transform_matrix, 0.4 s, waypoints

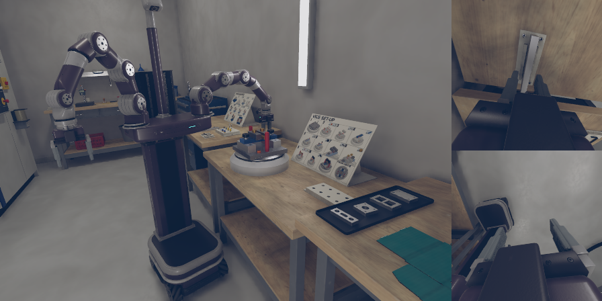R 268 -478 255, 0 0 -100, 0 -100 0, 94. L 26 711 106, 0 0 -100, -21 -98 -1, 36. Base. Camera 1330 -496 537, -80 52 -30, 56 83 -6
right matrix: 1.000 0.000 -0.001 0.268 0.000 -1.000 0.000 -0.478 -0.001 0.000 -1.000 0.255; gripper: 0.094
left matrix: 0.978 -0.209 0.004 0.026 -0.209 -0.978 0.005 0.711 0.002 -0.006 -1.000 0.106; gripper: 0.036
base: 0.000 0.000 0.000

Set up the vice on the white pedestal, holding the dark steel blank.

right matrix: 1.000 0.000 -0.002 0.268 0.000 -1.000 0.001 -0.478 -0.002 -0.001 -1.000 0.255
left matrix: 0.978 -0.209 0.007 0.024 -0.209 -0.978 -0.002 0.709 0.008 0.000 -1.000 0.071
